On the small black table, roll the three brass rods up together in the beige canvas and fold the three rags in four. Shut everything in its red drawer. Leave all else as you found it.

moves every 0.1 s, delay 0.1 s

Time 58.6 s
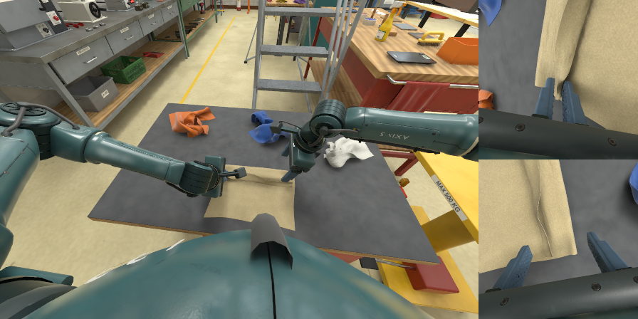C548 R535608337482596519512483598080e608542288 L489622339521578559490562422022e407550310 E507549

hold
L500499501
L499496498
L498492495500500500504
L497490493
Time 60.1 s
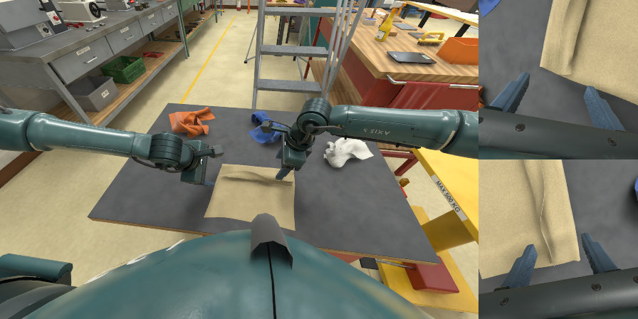C548 R531610338486598515512486598065e603542292 L479614338535586538492543410079e393540301 E507549

R487505504496500497500 L486499504488503493500
R487505504497500497500 L487498505489502493500
R487505504497500496500 L486499505488502493500
R487505504496501496500 L486499504488503493500
R487505505496501497500 L487499504488503493500
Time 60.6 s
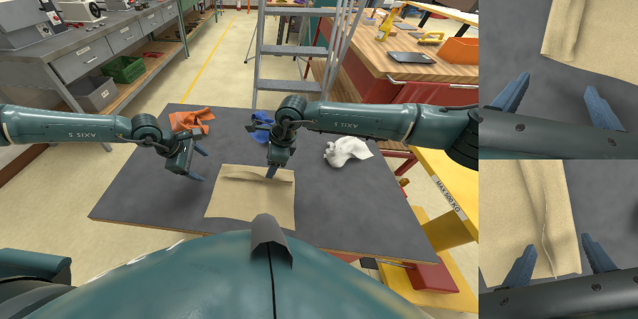C548 R524613341492599508512493599065e593543298 L472613341547586518493524403079e387536296 E507549

R487504505497500497500 L487499503488503493500
R488504504497500497500 L487498504489503493500
R487505504496500496500 L487499504489503493500
R488505504496500496500 L488499503489503493500
R492503503 L493499502493502495500
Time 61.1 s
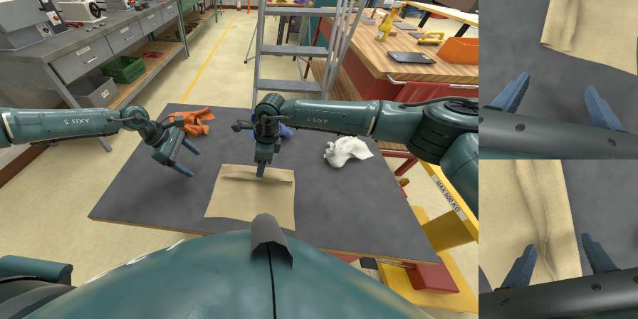C548 R516616343500600500512500599065e578545303 L464612343560580495489502401079e385541293 E507549

hold
hold
hold
hold
R500503499500500500511
R500507498
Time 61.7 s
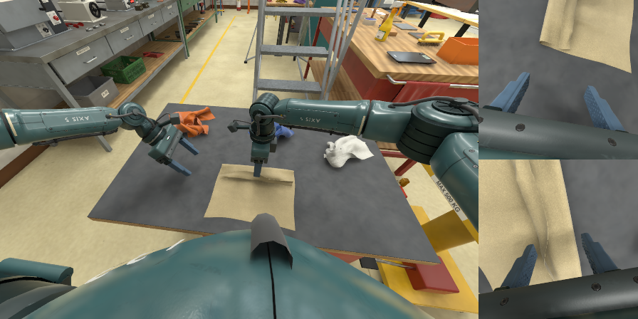C548 R516616343500600500512500599065e577545304 L463612343561579493488500401079e385542293 E507549

R499509498
R499509498
R500509499
R500509500
R500509500
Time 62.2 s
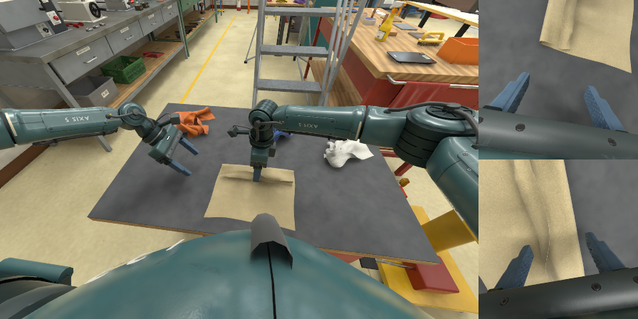C548 R516621343500600500512500599076e577548304 L463612344561579493488500401079e385542293 E507549

R500509500
R500508500
R499507500500500500494
R500505501
R500502503500501500494
